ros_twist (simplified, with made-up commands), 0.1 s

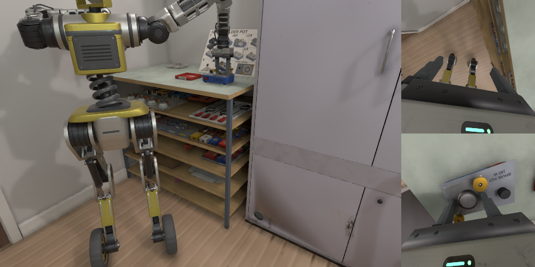R 247 -577 916, 0 1 -100, 84 55 0, 58. L 403 -1 1003, 0 0 -100, 0 -100 0, 110. Base. Camera -1044 -118 1156, 88 -22 -41, -26 -97 -3

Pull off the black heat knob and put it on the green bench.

right_twist: {linear: {x: -0.001, y: 0.000, z: 0.118}, angular: {x: 0.00, y: 0.00, z: 0.00}}
right_gripper: {position: 0.036}
left_twist: {linear: {x: 0.000, y: 0.000, z: 0.000}, angular: {x: 0.00, y: 0.00, z: 0.00}}
left_gripper: {position: 0.110}
cmd_vel: {linear: {x: 0.000, y: 0.000}, angular: {z: 0.00}}
